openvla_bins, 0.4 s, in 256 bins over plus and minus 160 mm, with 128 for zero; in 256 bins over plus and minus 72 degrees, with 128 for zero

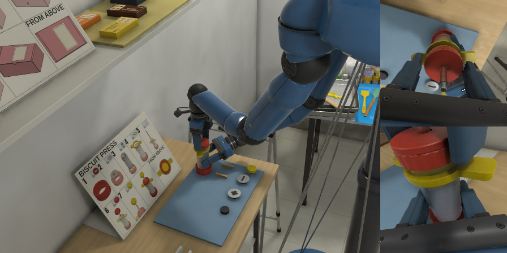R 49 134 1717, -87 49 -4, -32 -52 79, 51. L 46 61 1667, 8 82 57, 40 -55 74, 69. Base. Camera 1165, -8 -82 -57

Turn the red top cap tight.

128 128 128 128 128 128 114 127 128 129 121 54 76 188 128 128 128
